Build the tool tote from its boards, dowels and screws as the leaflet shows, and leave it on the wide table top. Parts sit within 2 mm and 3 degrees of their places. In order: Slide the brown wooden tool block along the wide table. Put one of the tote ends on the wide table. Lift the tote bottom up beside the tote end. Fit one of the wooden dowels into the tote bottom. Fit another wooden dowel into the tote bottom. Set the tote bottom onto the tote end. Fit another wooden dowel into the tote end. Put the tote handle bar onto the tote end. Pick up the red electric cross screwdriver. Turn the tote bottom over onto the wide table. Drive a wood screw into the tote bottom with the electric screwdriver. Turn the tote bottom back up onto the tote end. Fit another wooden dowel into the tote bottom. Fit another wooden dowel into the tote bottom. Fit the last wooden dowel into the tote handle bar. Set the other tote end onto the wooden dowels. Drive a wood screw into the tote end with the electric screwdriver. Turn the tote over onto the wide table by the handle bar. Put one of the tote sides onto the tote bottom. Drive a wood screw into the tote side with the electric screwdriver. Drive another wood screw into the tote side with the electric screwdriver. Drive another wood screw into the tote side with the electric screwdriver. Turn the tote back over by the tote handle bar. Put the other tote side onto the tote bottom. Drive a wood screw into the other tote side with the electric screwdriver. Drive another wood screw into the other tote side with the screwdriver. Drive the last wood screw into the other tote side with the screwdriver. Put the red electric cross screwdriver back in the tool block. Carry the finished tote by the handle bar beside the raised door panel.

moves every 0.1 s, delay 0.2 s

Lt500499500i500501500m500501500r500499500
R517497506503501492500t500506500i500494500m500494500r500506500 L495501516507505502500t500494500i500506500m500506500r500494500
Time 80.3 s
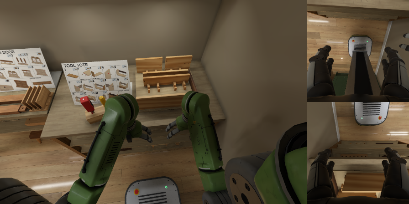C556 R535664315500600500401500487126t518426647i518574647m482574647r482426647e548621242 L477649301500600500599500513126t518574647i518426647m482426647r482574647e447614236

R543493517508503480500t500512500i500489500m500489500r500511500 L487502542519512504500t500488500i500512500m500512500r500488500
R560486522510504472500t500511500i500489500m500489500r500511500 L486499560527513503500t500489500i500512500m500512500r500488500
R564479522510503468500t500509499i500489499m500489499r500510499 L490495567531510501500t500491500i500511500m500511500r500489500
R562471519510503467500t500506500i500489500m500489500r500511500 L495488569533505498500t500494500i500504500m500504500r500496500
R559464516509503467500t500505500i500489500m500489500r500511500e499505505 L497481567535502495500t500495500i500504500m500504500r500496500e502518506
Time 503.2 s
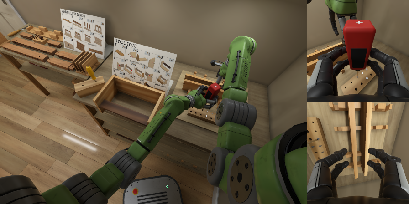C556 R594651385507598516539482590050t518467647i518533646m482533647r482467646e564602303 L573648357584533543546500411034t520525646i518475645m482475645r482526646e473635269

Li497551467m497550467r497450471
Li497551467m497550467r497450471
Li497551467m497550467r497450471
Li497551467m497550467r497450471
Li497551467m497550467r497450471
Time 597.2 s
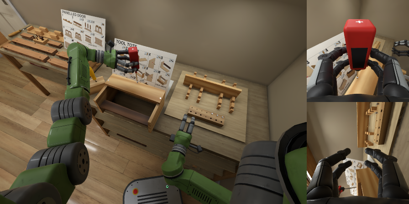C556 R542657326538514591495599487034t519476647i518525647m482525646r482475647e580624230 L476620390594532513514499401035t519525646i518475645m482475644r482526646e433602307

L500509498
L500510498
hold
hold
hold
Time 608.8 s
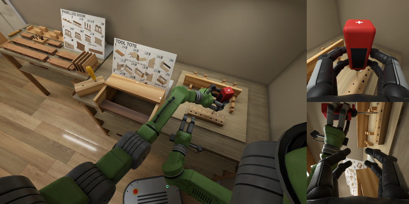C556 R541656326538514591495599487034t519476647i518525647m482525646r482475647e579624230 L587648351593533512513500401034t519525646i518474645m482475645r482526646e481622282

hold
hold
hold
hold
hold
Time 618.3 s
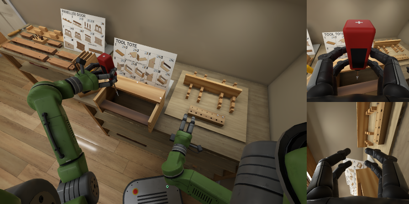C556 R542656326538514591495599487034t519476647i518525647m482525646r482475647e580624230 L451608361553534578583499444034t519525646i518474645m482475645r482526646e443627251

L500498498500499500500
hold
hold
hold
hold
L501499499
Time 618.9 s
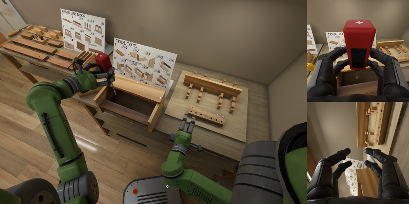C556 R542656326538514591495599487034t519476647i518525647m482525646r482475647e580624230 L450608362551533579584499446034t519525646i518475645m482475645r482526646e442627252

L501500499
hold
L500499499
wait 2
B499503500
B496512500
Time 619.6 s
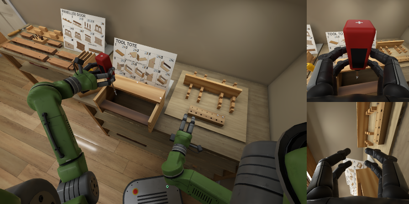C556 R542656326538514591495599487034t519476647i518525647m482525646r482475647e580624230 L450608362551533579584499446034t519525646i518475645m482475645r482526646e443628252

B492526500
B488539499
B485549499
B483556500
B482559500
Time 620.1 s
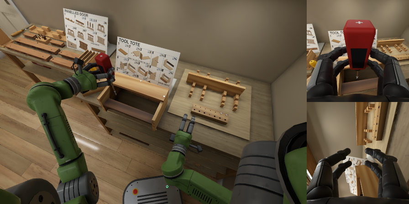C556 R540657325538514591495599487034t519476647i518525647m482525646r482475647e577624229 L448608362551534579584500446034t519525646i518475645m482475645r482526646e439627250

R501500499500501500500 B482559500
B483554499
R503500500 B486546500
B489536500
B493523500
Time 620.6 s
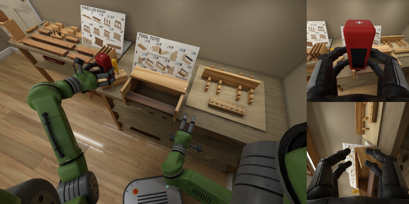C556 R542656326539514591496599487034t519476647i518525647m482525646r482475647e581624230 L450608362551533579584499446034t519525646i518475645m482475645r482526646e444628252

B497510500
hold
hold
hold
hold
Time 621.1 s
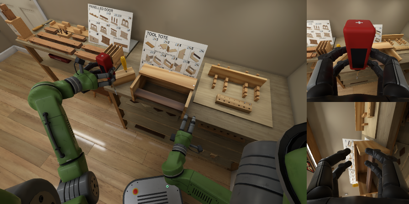C556 R543656326539514591495599487034t519476647i518525647m482525646r482475647e581624230 L451608362551533579584499446034t519525646i518475645m482475645r482526646e444628252

hold
Li499550469m499550466r499450470
hold
hold
hold
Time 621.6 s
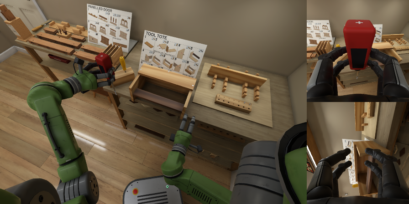C556 R542656326539514591495599487034t519476647i518525647m482525646r482475647e580624230 L450608362551533579584499446034t519525646i518475645m482475645r482526646e443628252

R484508510502500500500t500498500i500501500m500501500r500499500
R467517521503500499500
R458521526503500499500
R459521526503500499500r500499500
R460520525503500499500
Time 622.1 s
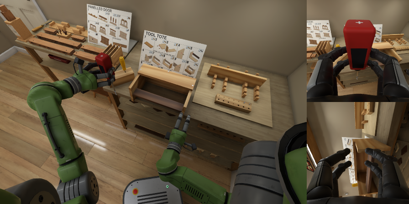C556 R535660331539511591496599490036t519474647i518526647m482526646r482475647e572629234 L450608362551533579584499446034t519525646i518475645m482475645r482526646e442628252

R461520524503500499500
R464518522503500499500
R468517520
R472515518501499500500
R475513515501499500500
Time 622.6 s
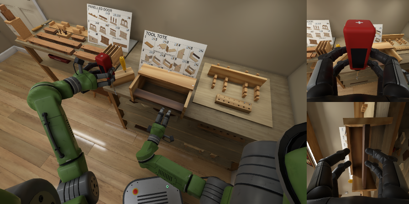C556 R514670344540504591499600497036t519474647i518526647m482526647r482474647e549639249 L450608362551533579584499446034t519525646i518475645m482475645r482526646e443627252

R479510513501500500500
R484508510501500500500
R488506507
R492504504500499500500
R496501502
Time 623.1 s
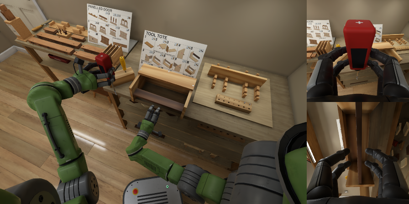C556 R502677353541500591500600500037t519474647i518526647m482526647r482474647e534640259 L450608362551533579584499446034t519525646i518475645m482475645r482526646e443628251

R500500500500500500500
hold
Re502508499
Re503507498 Lt500463482i499550470m499550466r499450471e500499501
Li499550470m499550466r499450471
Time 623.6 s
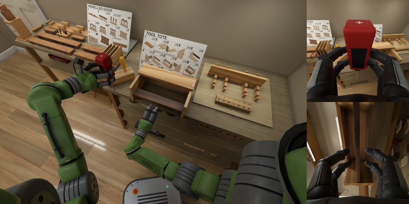C556 R500678354540500592500600500037t519474647i518526647m482526647r482474647e531640261 L450608362551533579584499446034t519525646i518475645m482475645r482526646e443627251

Li499550469m499550465r499450470
R501499501t500503500i500497500m500497500r500503500e496492503 Li499550469m499550465r499450470e501493497
R504500509t500505499i500493499m500494499r500507499 Li499550469m499550465r499450470
R507499519t500515495i500478493m500478493r500522493 Li499550470m499550466r499450471
R510500522t500503499i500495499m500495499r500505499 Li499550470m499550466r499450471
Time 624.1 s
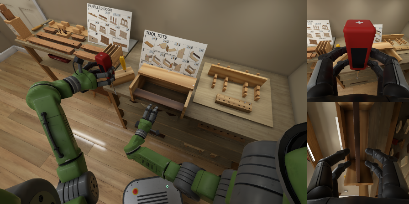C556 R500678354540500592500600500036t519474647i518526647m482526647r482474647e531641260 L450608362551533579584499446035t519525646i518475645m482475644r482526646e443626251

R510499522t500497501i500505501m500504501r500495501 Li499550470m499550466r499450471
R510500520m500511504 Li499550470m499550466r499450471
R509499518i500507502m500507502r500493502 Li499550469m499550465r499450470
R509499517 Li499550469m499550465r499450470
R508499516 Li499550470m499550466r499450471
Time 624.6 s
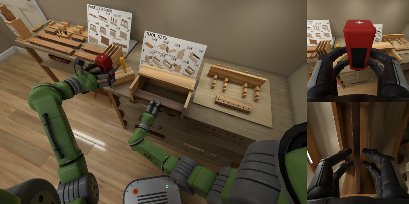C556 R504679366540500591500600500026t519478646i518520646m482520646r482480646e529640265 L450609362551533579584499446035t519525646i518475645m482475645r482526646e443627250

R505499511 Li499550470m499550466r499450471
Li499550470m499550466r499450471
R501499499 Li499550469m499550465r499450470
Li499550469m499550465r499450470
Li499550470m499550466r499450471
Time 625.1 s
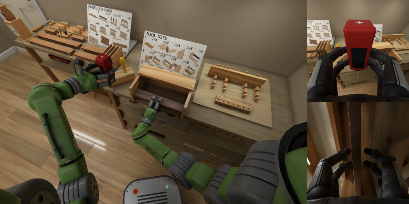C556 R507679373540500592500600500030t519477646i518523647m482523647r482477647e529640268 L450609362551533579584499446035t519525646i518475645m482475645r482526646e443627250

Li499550470m499550466r499450471
Li499550470m499550466r499450471
Li499550469m499550465r499450470
R501499499 Li499550469m499550465r499450470
Li499550470m499550466r499450471
Li499550470m499550466r499450471
Li499550470m499550466r499450471
Rt500504500i500495500m500495500r500505500 Li499550469m499550465r499450470
Li499550469m499550465r499450470
Rt500504500i500495500m500495500r500505500 Li499550470m499550466r499450471
Rt499504500i500495500m500495500r500505500 Li499550470m499550466r499450471
